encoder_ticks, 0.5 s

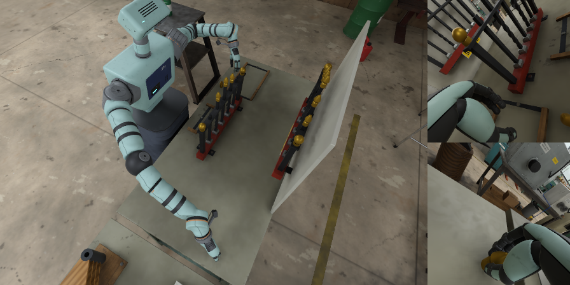R joints 79 56 -104 40 102 -39 54, 664 -496 23, 1 0 -100, 86 -50 0, 9, tips 13 27 104, 21 48 105, 6 50 105. L joints -25 63 43 127 120 -92 6, 302 419 142, 0 0 -100, -82 57 0, 32, tips 13 -17 104, 20 -62 105, 5 -62 105. Torso joints 264. Base. Camera 694 -620 1015, -23 49 -84, 88 48 4
2952,2683,870,2508,3207,1603,2658,9,13,27,104,21,48,105,6,50,105,1769,2767,2539,3495,3415,1002,2119,32,13,-17,104,20,-62,105,5,-62,105,264,0,0,2048

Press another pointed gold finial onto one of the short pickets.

2983,2709,868,2549,3207,1561,2680,0,14,38,100,19,43,102,5,44,102,1768,2766,2540,3495,3416,1002,2118,32,13,-17,104,20,-62,105,5,-62,105,264,0,0,2048
